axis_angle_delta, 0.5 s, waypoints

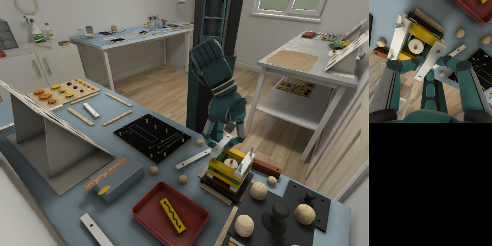R 467 94 136, 0 0 -100, -40 -92 0, 26, tips 0 -23 152, 18 11 152, -17 10 152. Base. Camera 900 75 501, -80 -16 -58, -23 97 3

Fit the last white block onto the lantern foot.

position: 0.0 0.1 -0.4; rotation: -0.27 -0.12 -0.96 0.2; gripper: 1.1; thumb: 0.0 0.6 -0.2; index: 0.0 -0.3 -0.1; middle: 0.0 -0.4 -0.1
base: 0.0 0.0 0.0
